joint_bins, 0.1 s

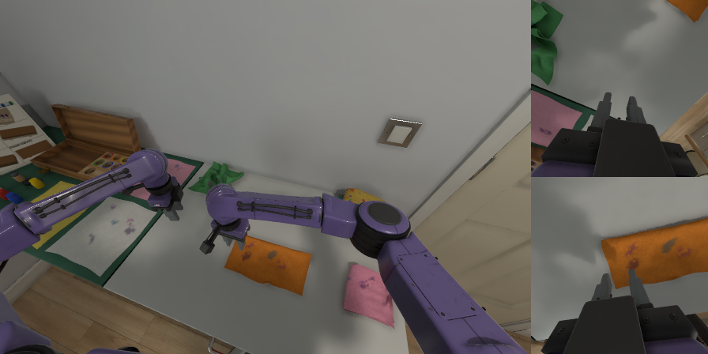R joints 80 -5 87 81 -65 -108 133, 404 129 867, -1 -4 -100, -23 -97 4, 33. L joints 81 73 95 110 -60 -106 -14, 466 336 912, 0 0 -100, -100 -9 0, 30. Torso joints 737. Base. Head 6 46. Camera 130 8 1454, 69 7 -72, 10 -100 0

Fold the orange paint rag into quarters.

126 127 127 126 126 129 127 89 128 128 128 128 128 128 128 81 128 128 128 128 128 128
